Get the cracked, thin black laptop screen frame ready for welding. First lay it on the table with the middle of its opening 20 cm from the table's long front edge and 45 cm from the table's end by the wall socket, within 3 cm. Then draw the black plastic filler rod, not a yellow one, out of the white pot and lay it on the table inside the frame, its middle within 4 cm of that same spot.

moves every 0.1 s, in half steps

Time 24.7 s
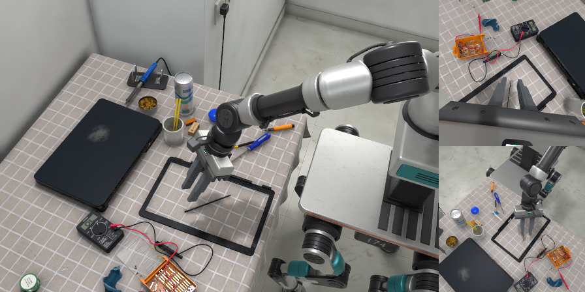C553 R495755404462591482458500591030e588636395

hold
hold
hold
hold
hold
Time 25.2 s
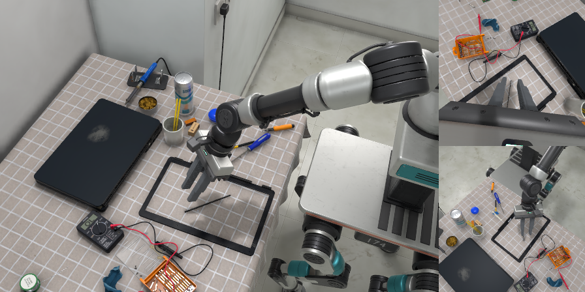C553 R495755404462591482458500591030e588636395

done
